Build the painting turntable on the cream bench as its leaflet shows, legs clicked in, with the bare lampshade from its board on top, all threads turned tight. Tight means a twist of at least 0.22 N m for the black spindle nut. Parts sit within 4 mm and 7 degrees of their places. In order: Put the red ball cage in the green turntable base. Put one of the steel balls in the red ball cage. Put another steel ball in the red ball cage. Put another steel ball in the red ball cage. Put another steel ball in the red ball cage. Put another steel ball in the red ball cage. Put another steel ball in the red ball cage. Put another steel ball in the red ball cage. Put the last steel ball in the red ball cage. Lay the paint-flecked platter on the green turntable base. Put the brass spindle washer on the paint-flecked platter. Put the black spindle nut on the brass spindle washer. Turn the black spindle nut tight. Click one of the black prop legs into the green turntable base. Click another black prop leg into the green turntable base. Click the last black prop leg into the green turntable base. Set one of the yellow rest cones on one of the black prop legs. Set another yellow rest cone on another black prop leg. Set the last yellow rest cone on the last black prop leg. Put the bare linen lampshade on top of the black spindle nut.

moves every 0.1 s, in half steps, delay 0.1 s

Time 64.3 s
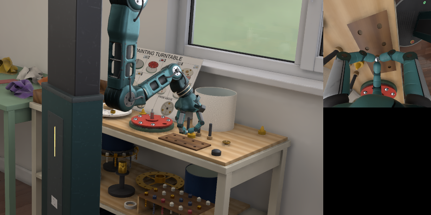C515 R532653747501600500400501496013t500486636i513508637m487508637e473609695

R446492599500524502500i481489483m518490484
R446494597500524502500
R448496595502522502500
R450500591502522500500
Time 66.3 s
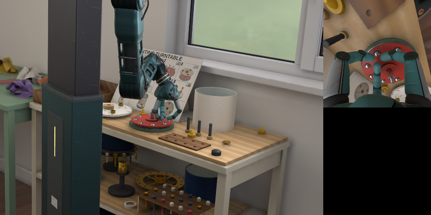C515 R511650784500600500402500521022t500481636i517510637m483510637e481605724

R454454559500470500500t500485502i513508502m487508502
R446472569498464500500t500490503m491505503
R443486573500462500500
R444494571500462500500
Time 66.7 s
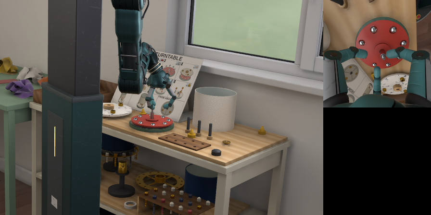C515 R502643795500600500400500500050t500466639i529517639m471517639e479603731

R444498569500462500500
R440498566502462502500
R438498562502462502500
R434500560502462500500
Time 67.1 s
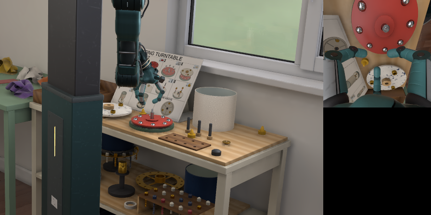C515 R488642811500600500405500470052t500466639i530517639m471517639e474598742

R430500556502464500500
R427500552500462500500
R423500547500462500500
R423500543502462502500
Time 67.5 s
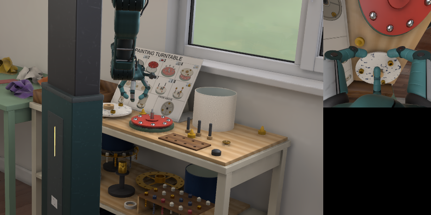C515 R473642822501600499416500445052t500466639i530517639m471517639e468593748

R421504543502462502500
R421508543502462500500
R421516541502464500500
R428526538502468502500
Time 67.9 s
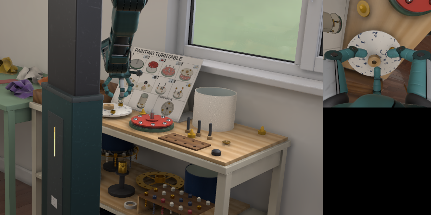C515 R459644830501600500432500427052t500466639i530517639m471517639e463589753

R450534525500478502500
R475534512500488500500
R494522504502496500500
R500508502
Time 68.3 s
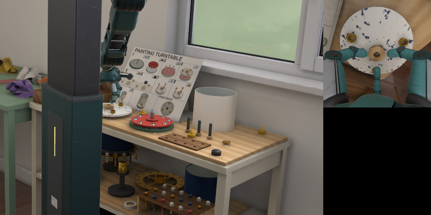C515 R450651835501600499443500418052t500466639i530517639m471517639e458583758

hold
hold
R500514500
R500526500t500504497i497498498m502499497
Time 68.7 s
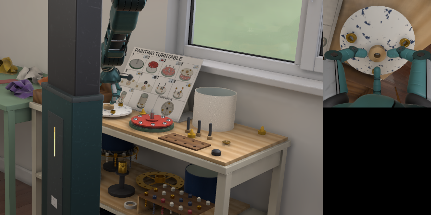C515 R450652835500600500443500418052t500466639i530517639m471517639e458583758

R500532500t500506497i495497498m504498497
R500528500
R500520498t500502499i497498499m503498499
Rt500499501i495497497m504498498
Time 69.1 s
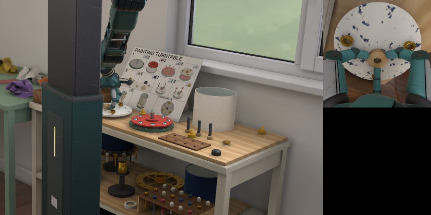C515 R450657835500600500443500418044t500470637i526515637m473516637e458581760

Rt500506498i487493492m513493493
Rt500513494i480489487m520489487
Rt500515492i479488486m521488486
Rt500514493
Ri480488487m520488487
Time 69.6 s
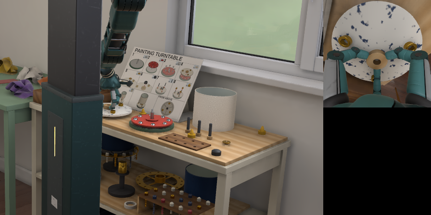C515 R450658835500600500443500418042t500471637i525514636m474515636e458581759

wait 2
R502496500
R502482500
R504462498
R521446483
R544440463
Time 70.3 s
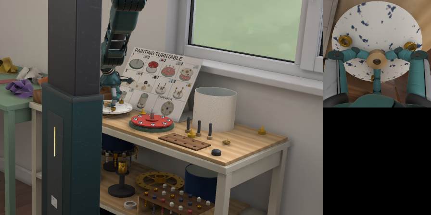C515 R451651834500600500443501418041t500471637i525514636m474515636e459585756

R566446444
R576456435
R583468429
R585476429
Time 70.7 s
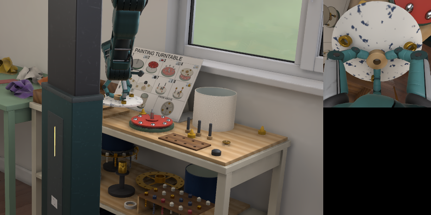C515 R464643823500600501443501418041t500471637i525514636m474515636e465595746

R585480429
R585482429
R585484429
R585486429
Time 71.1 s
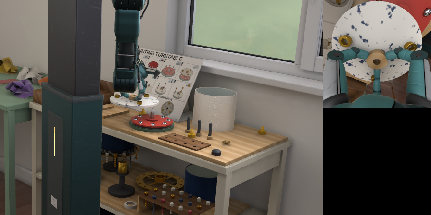C515 R482639808500600501443501418041t500471637i525514636m474515636e473602733

R580492433t500514492m520487488
R572498440m520487488
R551508457i481488487m520487487
R525514478i481488488m520487487
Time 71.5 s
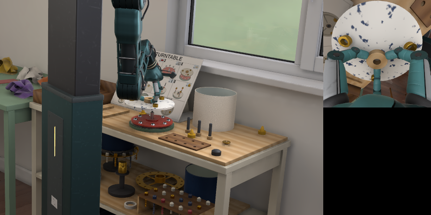C515 R497638795500600501443500418041t500471637i525514636m475515636e478606721

R508512493t500515492i481488488m520487487
Ri481488488m520487487
R500498500i481488488m520487487
Ri481488487m519487486
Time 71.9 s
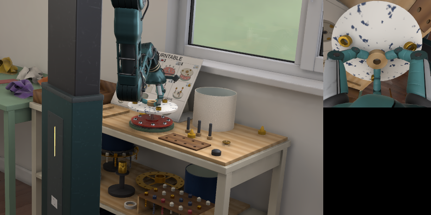C515 R499640793500600500443500418041t500471637i525514636m475515636e479607718

R500500500t500515491i481488487m519487486
R500508500500498502500i481487487m519487486
R498516500i481487487m519487486
R500520498i481487488m519487487
R500520498i481487488m519487487
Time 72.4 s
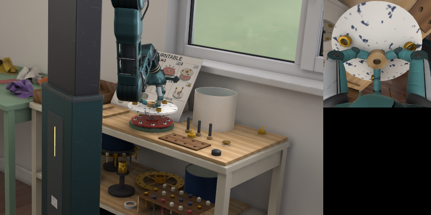C515 R499642793499600500444500417041t500471637i525514636m475515636e479607718

R500520498i481487487m519487486
R500520500i481487487m519487486
R500524500i481487487m519487486
R500526500i481487488m519486487
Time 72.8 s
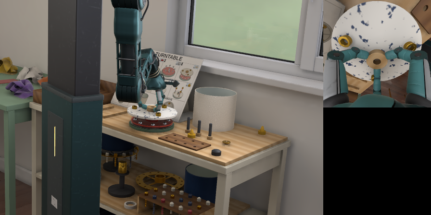C515 R499647793499600500444500417041t500471637i525514636m475515636e479608716

R500524500i481487488m519486487
R500518500i481487488m519486487
R500510500i481487488m519486487
Ri481487488m519486487
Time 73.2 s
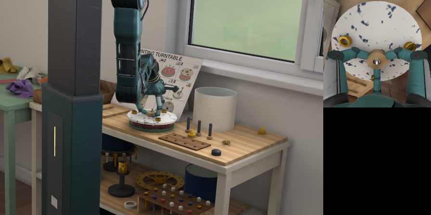C515 R499652793499600500444500417041t500471637i525514636m475515636e479608715

Ri481487488m519486487
Ri481487488m519486487
Rt500511494i485490492m515489491
Rt500504498i494496498m506496498
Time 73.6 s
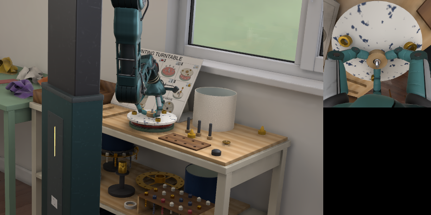C515 R499652793499600500444500417041t500471637i525514636m475515636e479608715

R500500500t500499500i500500501m500500501
R500498500t500498500i501501500m499501500
R500496500t500498500i501501500m499501500
R500480500t500498500i502501500m498501500
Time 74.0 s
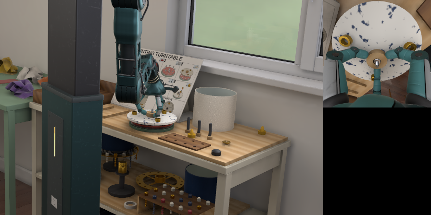C515 R499651793499600500444500417046t500468637i526515637m473516637e479608715

R502462498t500502499i495497498m504497498
R511456489500504500500t500509496i487492493m513492493
R526464476500512500500t500515493i480488487m520488487
R549478455500522500500t500502500i501500501m500500501
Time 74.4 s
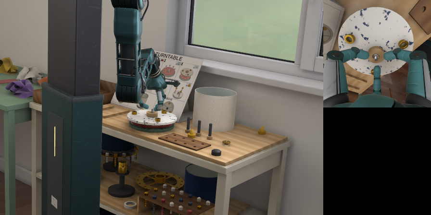C515 R502644791499600500441500419024t500476634i515509631m483510631e479608715

R568492436500528500500t500497503m494504505
R581500427498532500500
R585502427498536500500
R587502429498536500500
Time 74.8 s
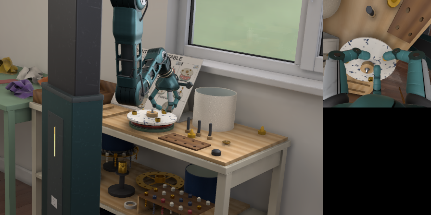C515 R517643777499600501424500435035t500473637i522513636m478513636e480609709

R588504433498536498500
R592504438498536498500
R594506440500536498500
R598506444500534498500
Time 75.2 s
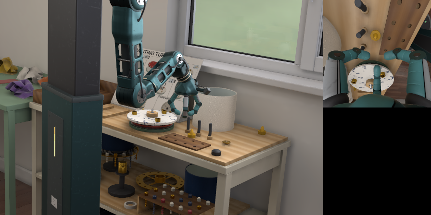C515 R536644763499600501410499457036t500473637i523513636m477513636e482609707

R599506450498534498500
R603508454498536498500
R603510458498536498500
R603510460500534498500
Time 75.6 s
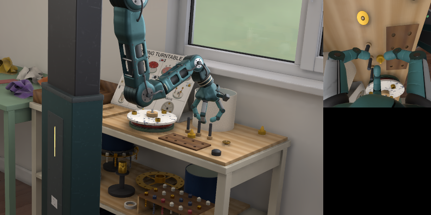C515 R557645753499600500402499481036t500473637i523513636m477513636e491607710

R594510466500532498500
R570524474498524498500
R545540485498514498500
R520548493
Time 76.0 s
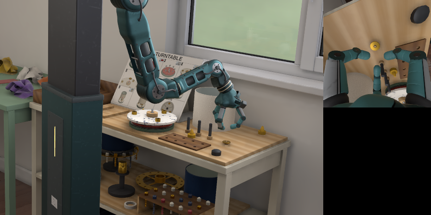C515 R572649747499600500400499498036t500473637i523513636m477513636e499605713

R504544498500502498500
R498528500
hold
hold
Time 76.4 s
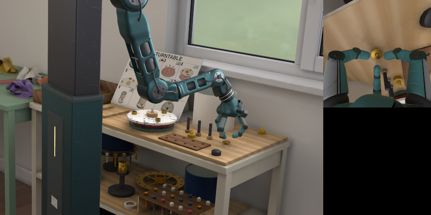C515 R573657747500600500400500500036t500473637i523513636m477513636e499605713

hold
R500510500
R500520500
R500526500
R500524500
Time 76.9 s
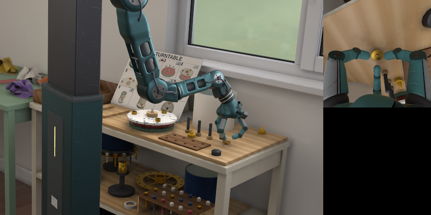C515 R573659747500600500400500499036t500473637i523513636m477513636e499605713

R498516500
hold
hold
R500500500t500504500i498499501m502499501
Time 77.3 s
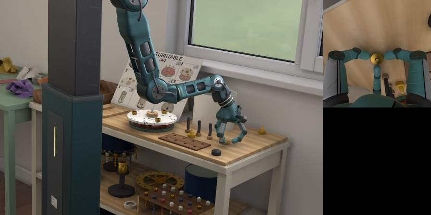C515 R573662747500600500400500499036t500473637i523513636m477513636e499605713

Rt500506500i496498501m504498501
Ri496498500m504498500
Rt500504500i495497500m505497500
Rt500503500i495497500m505497500
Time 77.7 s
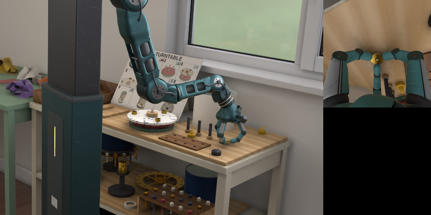C515 R573662747500600500400500499027t500479637i519511637m481511637e499605713

Rt500498500i498499500m501500500
Rt500500498i497498497m503498497
Rt500502497i496497496m505497496
hold
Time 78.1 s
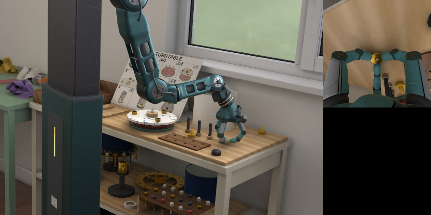C515 R573662747500600500400500499025t500478636i518510637m482510636e499605713

Ri496497497
hold
R500496500
R500490500
R500476502
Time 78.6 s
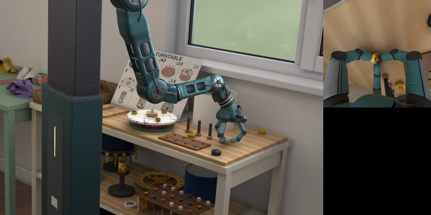C515 R573661747500600500400500499025t500478636i518510636m482510636e499605713

R498458504
R483436517
R464424534
R445432553
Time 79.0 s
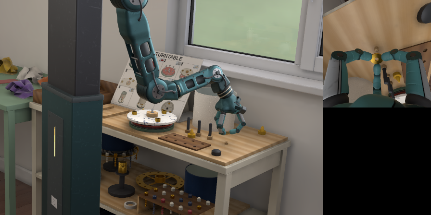C515 R570649750501600500400501499025t500478636i518510636m482510636e498605714

R430448566
R423468573
R419480575
R417486573
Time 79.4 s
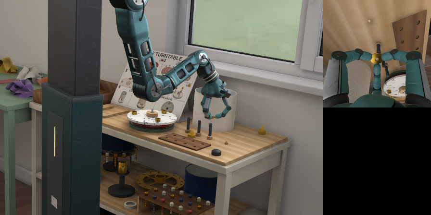C515 R554641765501600500400501499025t500478636i518510636m482510636e494605719

R413490571
R410492565
R404494558
R401496552
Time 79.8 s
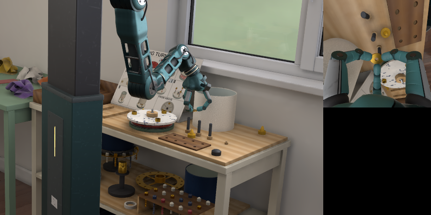C515 R535639778501600500400501499025t500478636i518510636m482510636e489605723

R399498546
R397500542
R395504540
R399508538
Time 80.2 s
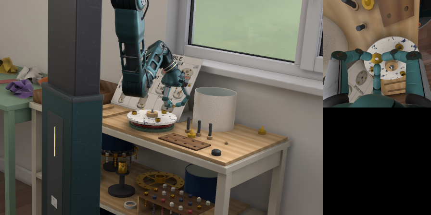C515 R514639788501600500400501500025t500478636i518510636m482510636e482604727

R408514534
R436520524
R467522514
R490516505
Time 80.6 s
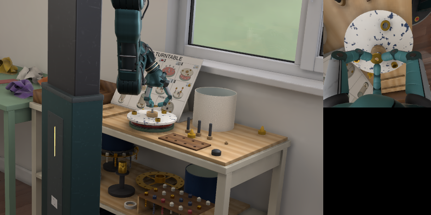C515 R500643793501600500400501499025t500478636i518510636m482510636e478604730

hold
R500500498
hold
hold
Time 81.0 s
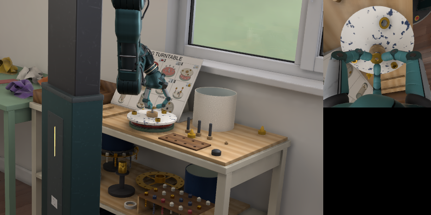C515 R499644793500600500400500499025t500478636i518510636m482510636e478604729

R498502500
hold
R498506500
R500510500
R500514500
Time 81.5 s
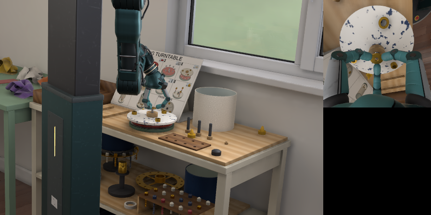C515 R499645793500600500400500499025t500478636i518510636m482510636e477604729

R500514500
R500514500
R500510500
R500506500
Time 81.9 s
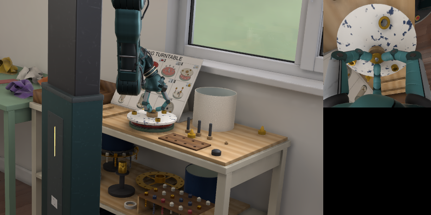C515 R499647793500600500400500499025t500478636i518510636m482510636e477604729

hold
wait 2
Rt500502499i498498499m502498499
Rt500501500i499500500m501500500
Rt500499500i501501500m499501500
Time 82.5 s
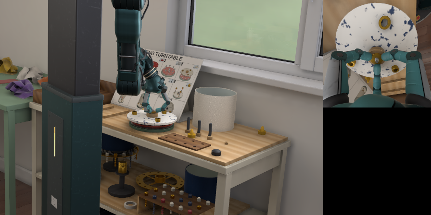C515 R499648793500600500400500499025t500478636i518510636m482510636e477604728

Rt500498500i502501500m498501500
Rt500497500i503502500m497502500
Rt500496500i504503500m496502500
hold
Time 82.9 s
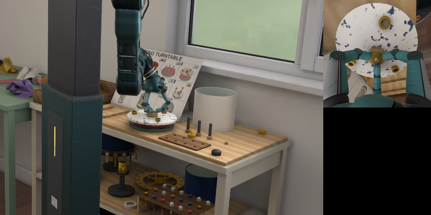C515 R499648793500600500400500499030t500476636i520511636m480512636e477604728

hold
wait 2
R500498500
hold
R500490500t500497500i503502500m497502500
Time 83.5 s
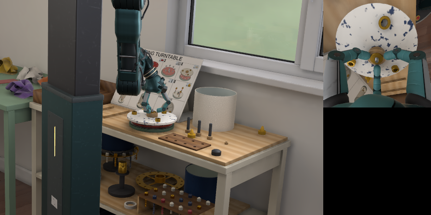C515 R499648793500600500400500499036t500473636i522513636m478513636e477604728

R500476500
R507468490
R522472473
R539484450
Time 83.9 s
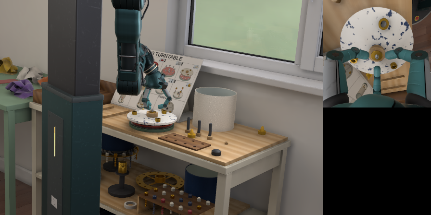C515 R501643791500600500400500499042t500471636i525515636m475515637e478604728

R557496427
R565504416
R570510412
R570512412
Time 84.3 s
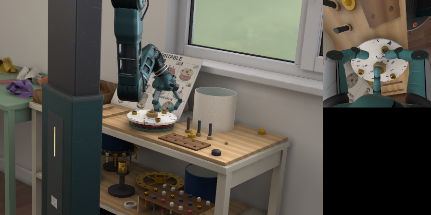C515 R514643775500600500400500499042t500471636i525515636m475515637e480608714

R567512414
R567514414
R567514414
R570514412
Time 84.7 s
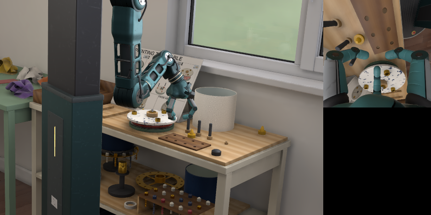C515 R526645759499600500400499499042t500471636i525515636m475515637e479609705

R569512414
R570512412
R567512414
R567514414
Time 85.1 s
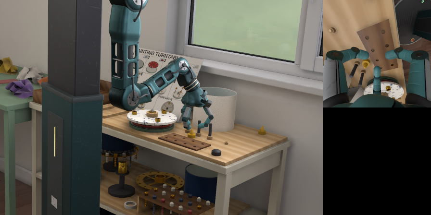C515 R541648740499600500400499499042t500471636i525515636m475515637e476610699

R567516414
R567518416
R565522420
R552526435
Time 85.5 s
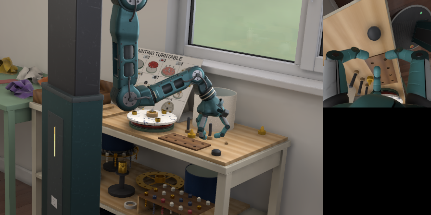C515 R556652721499600501400499499042t500471636i525515636m475515637e478609699

R532528462
R513522483
R504510496
R500502500
